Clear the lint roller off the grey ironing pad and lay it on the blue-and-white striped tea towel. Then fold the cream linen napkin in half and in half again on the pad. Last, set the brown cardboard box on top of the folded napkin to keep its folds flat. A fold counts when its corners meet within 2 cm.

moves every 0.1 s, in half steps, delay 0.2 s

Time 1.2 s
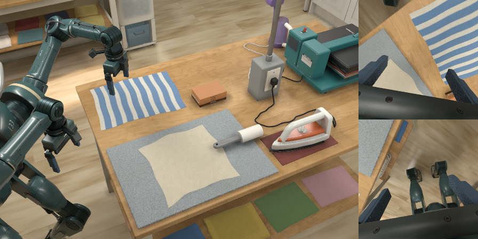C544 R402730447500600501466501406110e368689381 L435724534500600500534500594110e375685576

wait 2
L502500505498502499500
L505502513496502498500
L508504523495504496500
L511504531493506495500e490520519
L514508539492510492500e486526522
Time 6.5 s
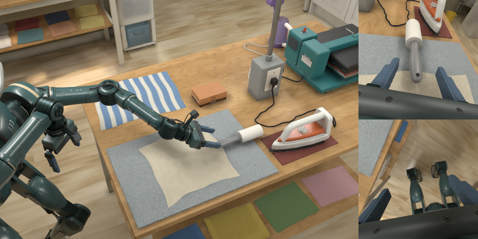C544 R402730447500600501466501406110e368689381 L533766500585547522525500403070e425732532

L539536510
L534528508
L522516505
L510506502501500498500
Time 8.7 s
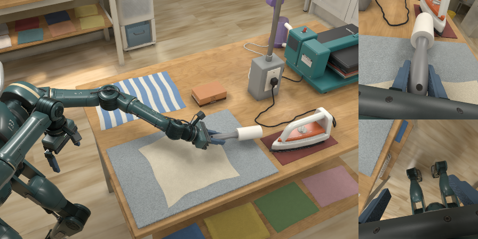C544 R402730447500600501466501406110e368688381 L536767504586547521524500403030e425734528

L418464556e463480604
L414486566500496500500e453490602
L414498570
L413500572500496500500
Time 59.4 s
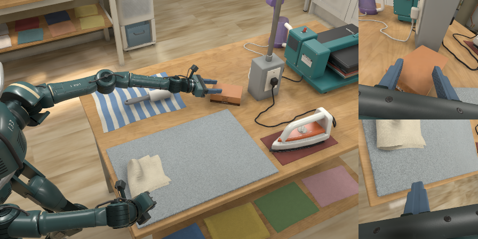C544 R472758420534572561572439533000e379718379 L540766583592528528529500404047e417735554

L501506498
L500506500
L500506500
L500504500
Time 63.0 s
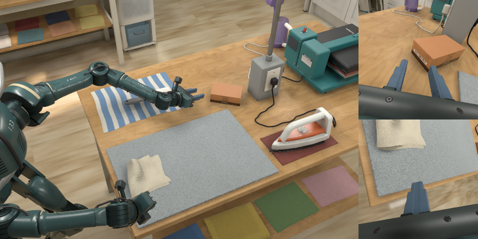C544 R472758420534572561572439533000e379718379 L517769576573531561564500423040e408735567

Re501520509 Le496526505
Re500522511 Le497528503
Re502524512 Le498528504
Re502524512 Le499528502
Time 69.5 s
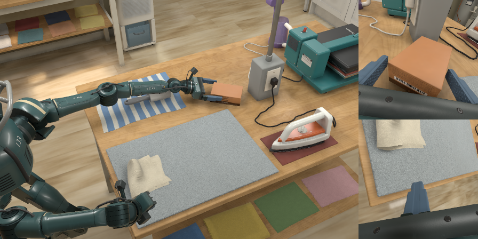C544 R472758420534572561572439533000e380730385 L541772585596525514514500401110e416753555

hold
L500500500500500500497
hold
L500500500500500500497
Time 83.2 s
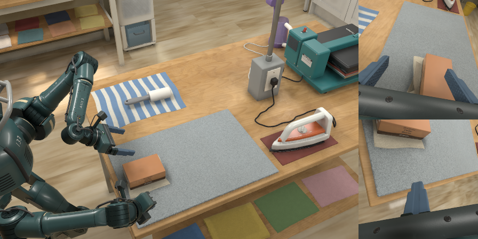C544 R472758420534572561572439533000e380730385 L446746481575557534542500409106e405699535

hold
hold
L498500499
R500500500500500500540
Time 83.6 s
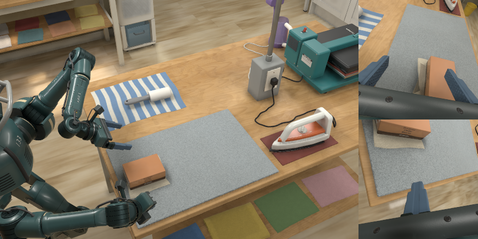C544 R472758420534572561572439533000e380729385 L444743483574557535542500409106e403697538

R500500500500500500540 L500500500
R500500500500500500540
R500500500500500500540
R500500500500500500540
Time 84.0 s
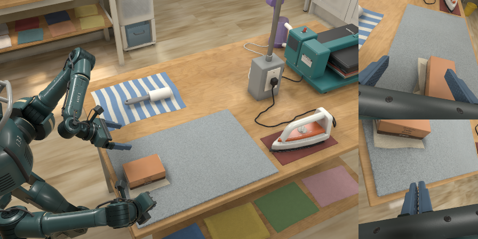C544 R472758420534572561572439533013e380729385 L444743483574557535542500409106e403697538

R500500500500500500540
R500500500500500500535
hold
hold
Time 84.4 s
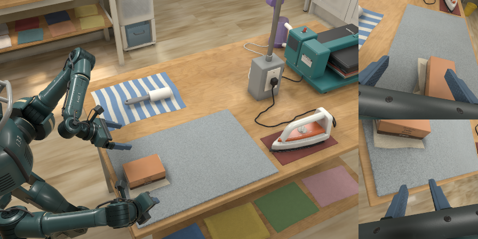C544 R472758420534572561572439533049e380729385 L444743483574557535542500409106e403697538

hold
hold
hold
hold
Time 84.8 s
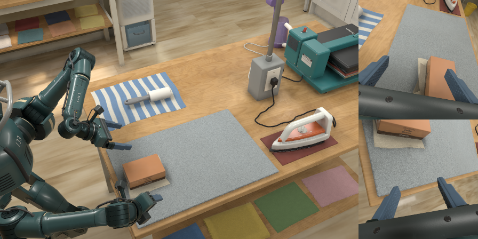C544 R472758420534572561572439533070e380729385 L444743483574557535542500409106e403697538

hold
hold
hold
hold
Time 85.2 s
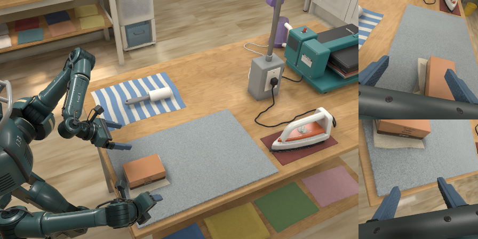C544 R472758420534572561572439533070e380729385 L444743483574557535542500409106e403697538

hold
hold
hold
hold
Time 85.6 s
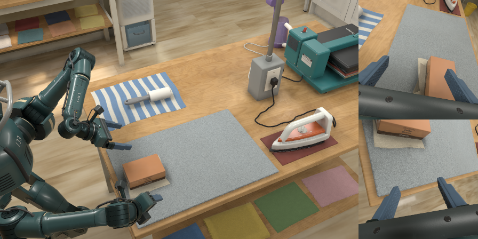C544 R472758420534572561572439533070e380729385 L444743483574557535542500409106e403697538

done
